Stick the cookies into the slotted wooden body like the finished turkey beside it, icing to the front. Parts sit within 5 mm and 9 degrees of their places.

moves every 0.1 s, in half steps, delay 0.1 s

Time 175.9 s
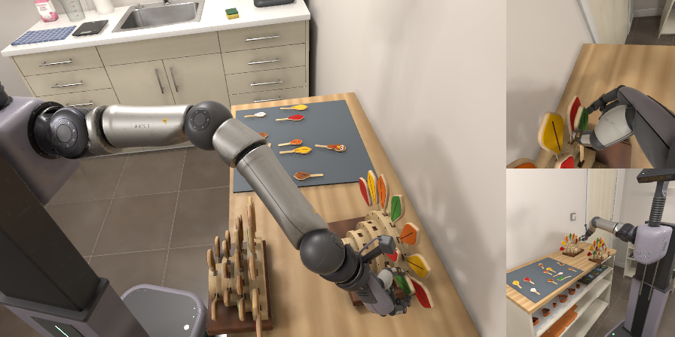C542 R554651326576545547510563423020t512516604i513560605m506538553r491536547e471588376

Ri501496499
Rm500500502
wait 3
R498498504
hold
hold
R498498504
hold
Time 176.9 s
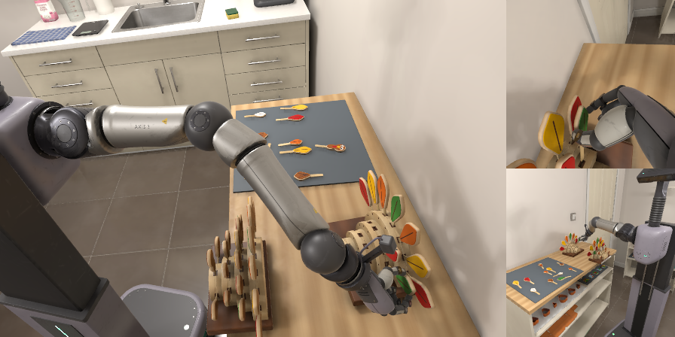C542 R554651326576545547510563423020t512516604i513561605m506537556r491535549e471588376

hold
R497500505
R496502507
R497504510
R497504510
R496504512
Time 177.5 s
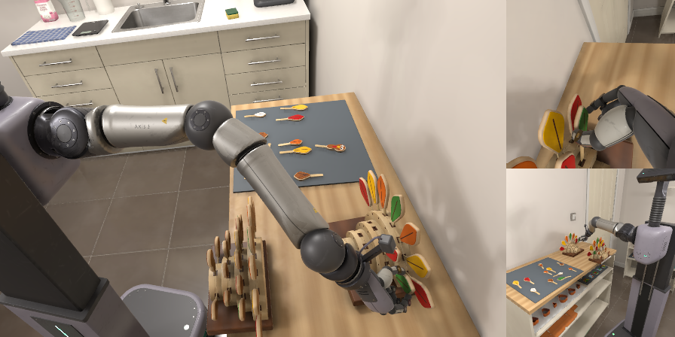C542 R554652327576545547510563423020t512516604i513561605m506537556r491535549e471588377

R496504512t502505500r500500501
R497502510
hold
hold
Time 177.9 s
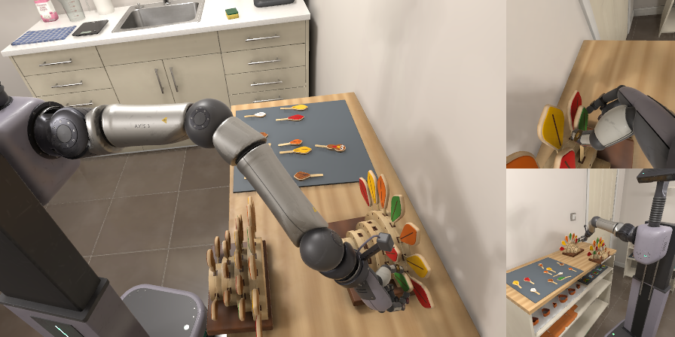C542 R554653328576545547510563423020t513516605i513561605m506537556r491535550e471587377

R496498503
hold
hold
R498496499
R498492495
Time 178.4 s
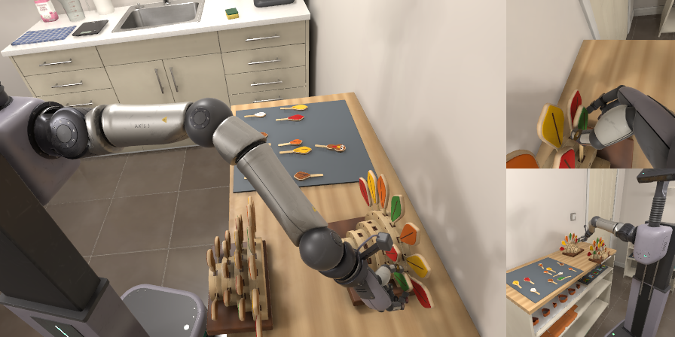C542 R554653329576545547510563423020t513516605i513561605m506537556r491535550e471587377

R497490492
R496490494499500497500t499505499
R496492496
hold
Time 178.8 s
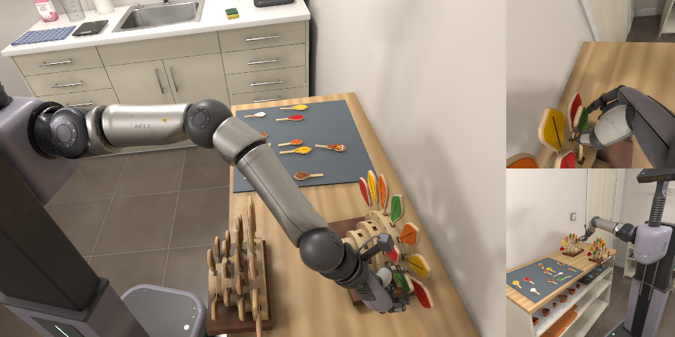C542 R554652327577544547511563423020t513516604i513561605m506537556r491535550e471588377

hold
hold
R499498506
R499500511
R497502514
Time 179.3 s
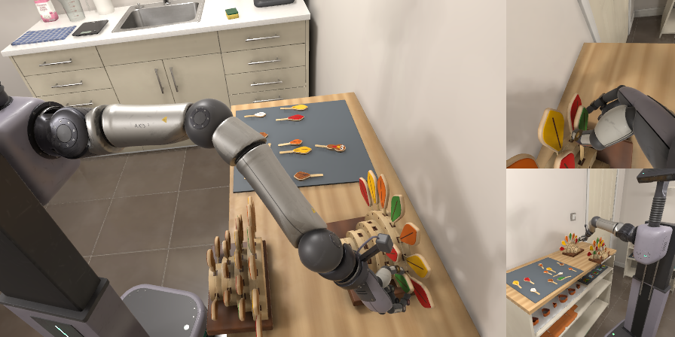C542 R554652327577544547511563423020t512516604i513561605m506537556r491535550e471587377

R497504514
hold
hold
hold
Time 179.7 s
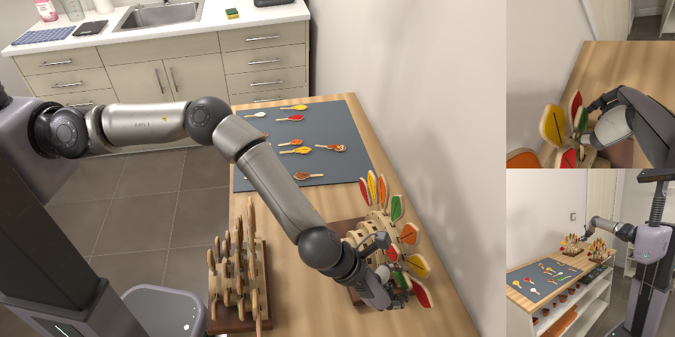C542 R554652329577544547511563423020t512516604i513561605m506537556r491535550e471587378

hold
R496506509
R495514518502498501500
R494518526
R494518526
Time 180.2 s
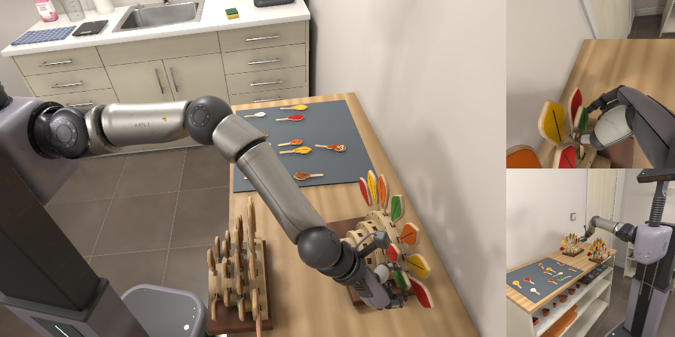C542 R553654330577544547511563423020t512516604i513561605m506537556r491535550e471586378

R495512522500500500500
R496508516t501504500i500496500
Rt500501500i500499500
R498502504t500499500i500501500
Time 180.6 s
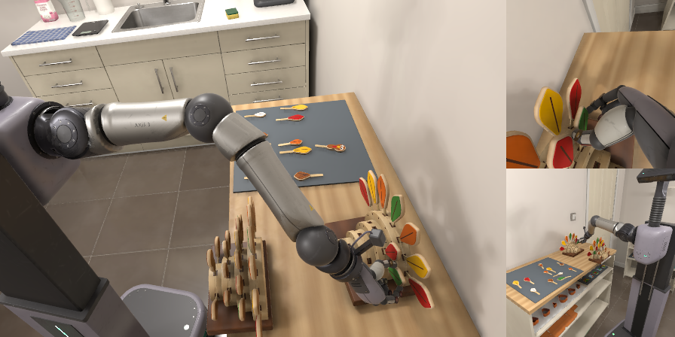C542 R553656333576544547511563423020t513517604i513561605m506537556r491535550e471586379

Rt499497500i500502500
Rt499496500i500503500
hold
Rt500498500
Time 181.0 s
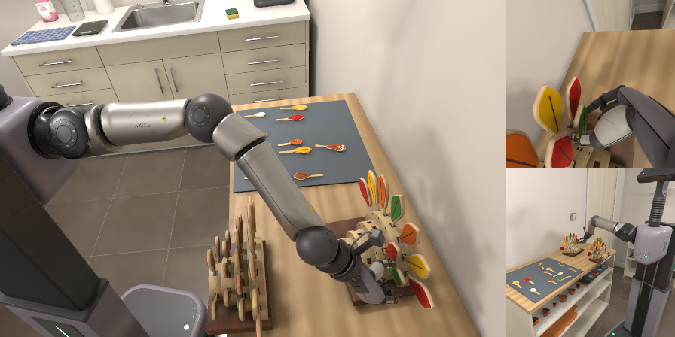C542 R553657334576544547511563423024t512514605i513564605m506537556r491535550e471586379

hold
hold
R496496498
R496494496
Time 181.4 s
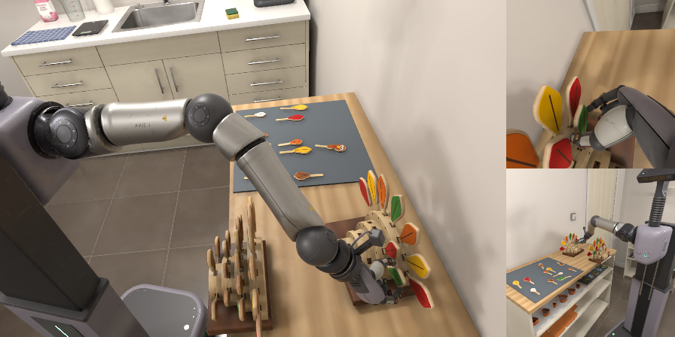C542 R553657334576544547511563423026t512513605i513565605m506537556r491535550e471586379

R487490489
R478488487
R461486494m500500501r500500501
R445486508499500502500m500499503r500499503
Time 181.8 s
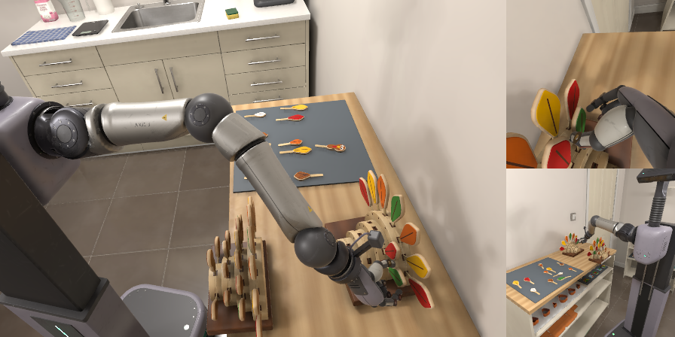C542 R551656332576544547511563424026t512513605i513565605m506537556r491535550e471585380

R432484537504504509500i500501500m500499504r500499504
R427482566511508519500t500499500i500502500m500500504
R433482585521514533500m500500504r500499503
R443484590528520543500
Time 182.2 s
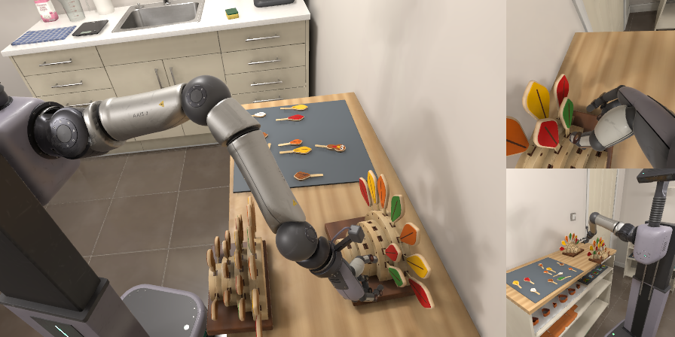C542 R541653337575546547505566425026t512512605i513566605m506537560r491534554e470575388

R453486588532526552500
R460488585532530556500
R461490586531534558500
R463490587529536557500
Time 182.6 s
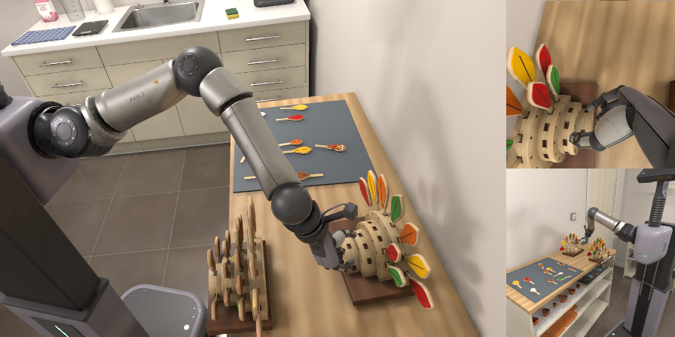C542 R533652351567557546477576439027t512512605i513567605m506537562r491534555e467569398

R465490592526538555500
R466490595524538555500
R464490598521540555500
R465490601521542555500
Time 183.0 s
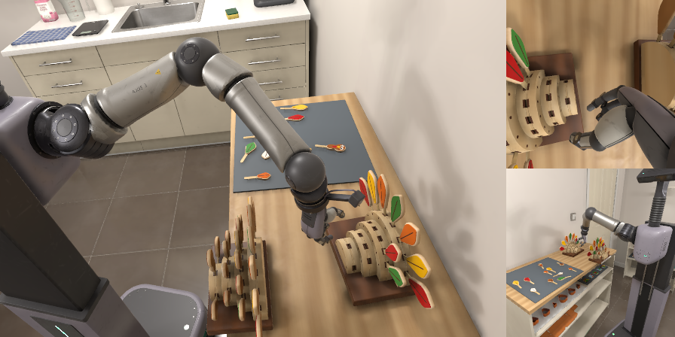C542 R528651366557570543443572459027t512512605i513567605m506537562r491534555e466570406

R466490604520544555500
R467492606519546552500
R469492607517548551500
R469494610515548550500
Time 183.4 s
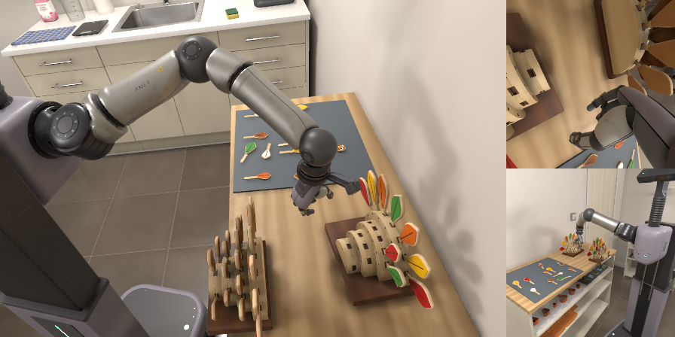C542 R522650383545581539417554484027t512512605i513567605m506537562r491534555e465572411

R469494610512550551500
R470494613511550550500
R470496613507552548500
R473496612506554546500e499508511
